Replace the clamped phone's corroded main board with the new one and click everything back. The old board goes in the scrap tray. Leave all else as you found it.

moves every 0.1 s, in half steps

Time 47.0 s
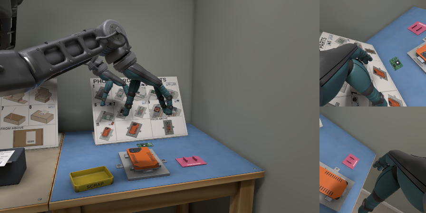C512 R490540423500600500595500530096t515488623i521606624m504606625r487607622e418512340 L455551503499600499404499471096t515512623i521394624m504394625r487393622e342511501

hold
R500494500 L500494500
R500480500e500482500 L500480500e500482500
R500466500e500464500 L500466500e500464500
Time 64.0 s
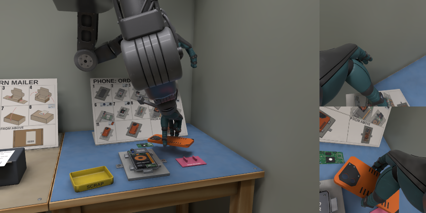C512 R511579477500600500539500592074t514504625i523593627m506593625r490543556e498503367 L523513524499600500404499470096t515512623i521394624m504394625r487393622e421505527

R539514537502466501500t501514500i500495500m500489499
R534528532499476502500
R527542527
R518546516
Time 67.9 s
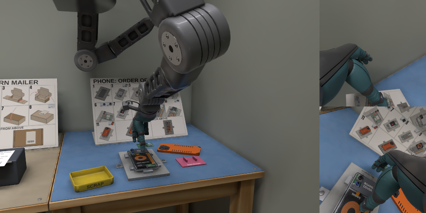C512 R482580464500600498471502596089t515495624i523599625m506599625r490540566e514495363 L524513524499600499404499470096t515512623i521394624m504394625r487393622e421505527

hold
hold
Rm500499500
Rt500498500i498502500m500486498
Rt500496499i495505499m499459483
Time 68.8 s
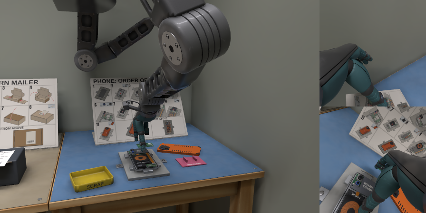C512 R482580464500600498471502596072t515488623i515606624m506544577r490540566e514495363 L524513524499600499404499470096t515512623i521394624m504394625r487393622e421505527

Rm500499495
hold
R500502500t500502501i500497501
Rt500508502i500492502m500500498r500500499
Rt500503501i500497501m500500499r500499500
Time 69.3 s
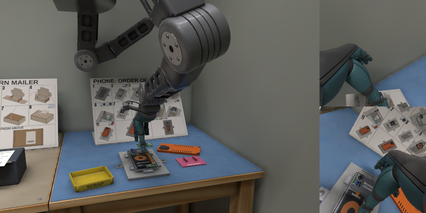C512 R482580464500600498471502596067t515490624i515602625m506544574r490540566e514495363 L524513524499600499404499470096t515512623i521394624m504394625r487393622e421505527

Rt500500501i500501500m501500500r500500501
Rm500500501r500500501
hold
Rt500503501i500496501r500500499
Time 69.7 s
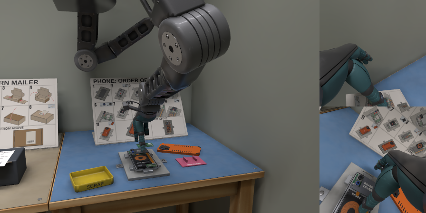C512 R482580464500600498471502596067t515491624i515602625m506544574r490540566e514495363 L524513524499600499404499470096t515512623i521394624m504394625r487393622e421505527

Rt500509502i500491502m500500498r500500498
Rt500502500i500499500m501500500r500500499
R500502500t500505501i500499500m500500499
R500504500t500500499i500505498m500500501r500500501
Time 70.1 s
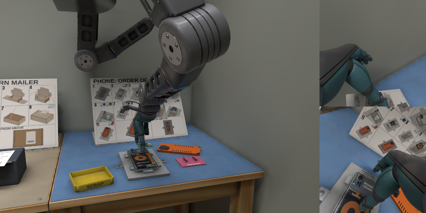C512 R482580464500600498471502596058t515496625i515593627m507544574r490540565e514495363 L524513524499600499404499470096t515512623i521394624m504394625r487393622e421505527

R500504500t500503499
R500506500i500500498
R500506500t500503499
R498508499t500505499i500497498
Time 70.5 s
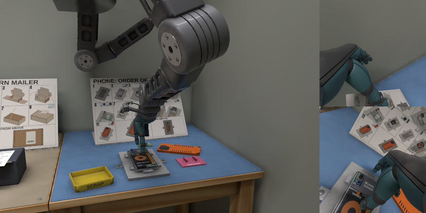C512 R482581464500600498471502596053t515499624i515592626m506544574r490540566e514495364 L524513524499600499404499470096t515512623i521394624m504394625r487393622e421505527

R498508499t500506501i500502500
R500510500t500512500i500494501m500500498r500500498
R500510500t500504495i500496496m500500501r500500501
R500510500t500503492i500492489m500500501r500500501
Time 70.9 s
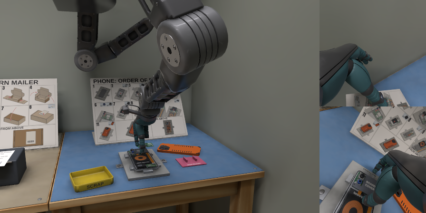C512 R482583464500600498471502596040t515510624i515587626m506544573r490540565e513496364 L524513524499600499404499470096t515512623i521394624m504394625r487393622e421505527

R500510500i500498492m500500501r500500501
R499510502t499502492i499498492
R499510502t500503496i500499500
R500510500t500505498i500495499m500500499r500500499
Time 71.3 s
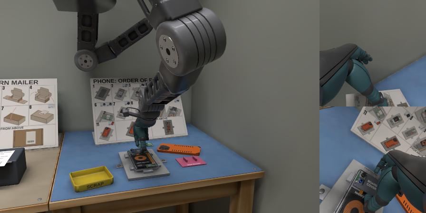C512 R482585465500600498471502596037t515511614i515583615m506544574r490540566e513496365 L524513524499600499404499470096t515512623i521394624m504394625r487393622e421505527

R500510500t501504493i501495492m500499500r500501500
Ri500497492m500500501r500500501
R498504499t500501496i500500495m500500501r500500501
Rt500503499i500497499m500500499r500500499
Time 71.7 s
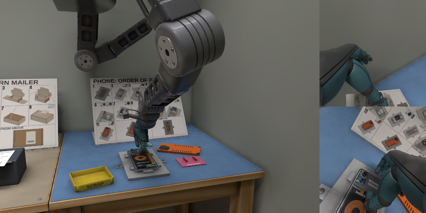C512 R482587465500600498471502596030t516516608i516579609m506543575r490540567e512497366 L523513524499600499404499470096t515512623i521394624m504394625r487393622e421505527

Rt500500499i500499499m500500499r500500499
Rt500500499
R502502501
R503510499
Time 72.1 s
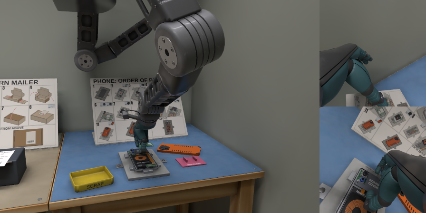C512 R482587464500600498471502596029t516516607i516578608m506543574r490540566e512497366 L523513524499600499404499470096t515512623i521394624m504394625r487393622e421505527

R501512498501498498500
R499510497
R500504500
hold
Rt501505500i501496500
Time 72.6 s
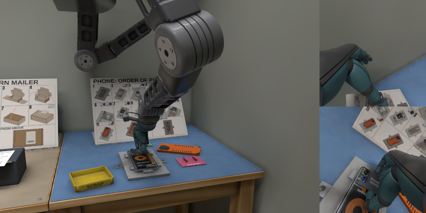C512 R482589464501600498470502595030t516516607i516578608m506543574r490540566e512497366 L524513524499600499404499470096t515512623i521394624m504394625r487393622e421505527

hold
Ri501495500
Rt500501500i500499500
Rt500503499i500496499m500500499
Rm500500498r500500498
R500502500504500501500t500504499i500495499m500500497
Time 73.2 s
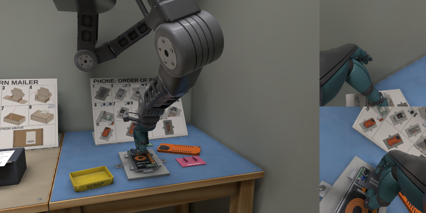C512 R482589464501600499470501595025t516519607i516574608m506543572r490540565e512497366 L523513524499600499404499470096t515512623i521394624m504394625r487393622e421505527

R501500498510500503500r500500497
R501498498513500504500
R501498498515500505500i501496498m500500499
R500500500510500503500
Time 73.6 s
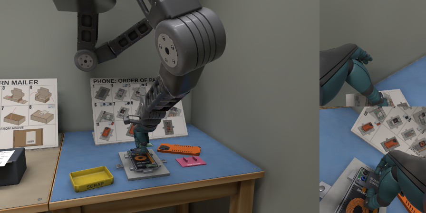C512 R482588464498600507470493595024t516519606i516574608m506543570r490540562e512496364 L524513524499600499404499471096t515512623i521394624m504394625r487393622e421505527

R500504500498500499500
R499506502490500497500t500502500i500497499
Rt500499500i500500501
Rt498498501i499502501
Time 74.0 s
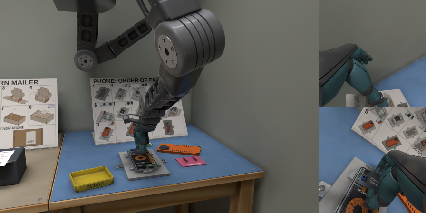C512 R482588464500600503470497595025t516519606i516575608m506543570r490540562e512496365 L524513524499600499404499470096t515512623i521394624m504394625r487393622e421505527

Rt499496502i499504500
hold
R501502498i500502500
Rt500497501
Rt500497501
